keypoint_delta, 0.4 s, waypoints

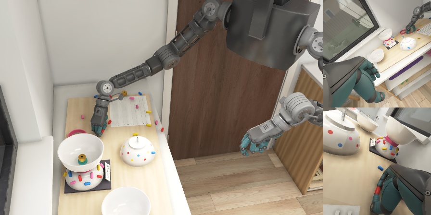R -238 1173 1235, -1 100 -2, -25 -2 -97, 12, tips 17 26 107, 18 64 108, 6 44 74, -10 40 66. L 360 870 852, 0 100 0, 98 0 20, 40, tips 15 -19 125, 23 -74 125, 6 -74 125, -10 -40 66. Base. Camera 1183, 3 63 78, 100 -4 0

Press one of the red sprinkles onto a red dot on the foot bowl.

R500492500499500496501500505t501503499i500498499m500500495r500501496 L500500499496500500505500501t500500499i501500500m500500501r500501500 B500500500
